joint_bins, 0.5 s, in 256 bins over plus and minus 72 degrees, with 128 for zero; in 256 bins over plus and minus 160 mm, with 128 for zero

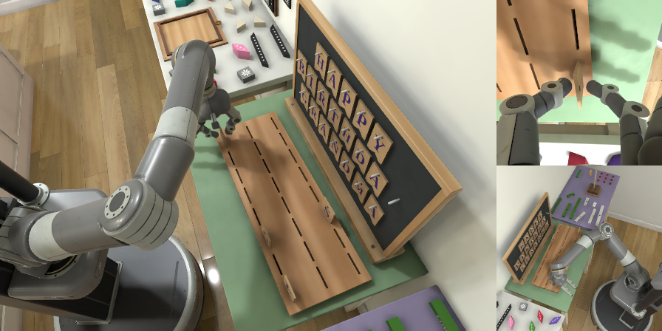R joints 12 62 91 100 -99 103 -136, 478 363 76, 8 2 -100, -98 -20 -8, 20, tips 0 -23 176, 30 123 159, 0 20 177, -30 123 158. Torso joints 549. Base. Camera 630 -249 851, -7 53 -85, 100 0 -8

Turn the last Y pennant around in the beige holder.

128 128 128 128 128 128 128 18 128 132 128 128 128 128 128 124 128 128 128 128 128 128 128 128
